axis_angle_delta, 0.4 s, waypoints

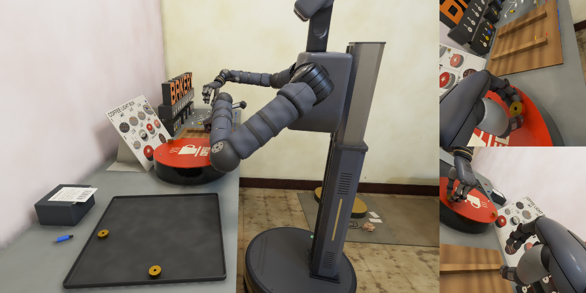R 550 -302 209, 14 41 -90, 30 85 44, 35, tips 15 22 125, 24 71 126, 6 72 125, -10 40 66, -21 39 60. L 431 -9 106, 1 -1 -100, -64 77 -1, 19, tips 14 -29 124, 24 -63 125, 7 -62 126, -10 -43 56, -22 -41 51. Base. Camera 134 1036 504, 24 -90 -37, -97 -26 0

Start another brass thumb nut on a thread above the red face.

right position: 0.0 0.0 0.0; gripper: 3.5; thumb: 0.0 0.0 0.0; index: 0.0 0.0 0.0; middle: 0.0 0.0 0.0; ring: 0.0 0.0 0.0; little: 0.0 0.0 0.0
left position: 0.0 0.0 -0.5; rotation: 0.01 0.01 -1.00 24.0; gripper: 0.4; thumb: 0.2 -1.7 -0.5; index: -0.1 0.8 -0.2; middle: -0.1 0.7 -0.3; ring: 0.0 0.1 0.0; little: 0.1 0.1 0.1
base: 0.0 0.0 0.0
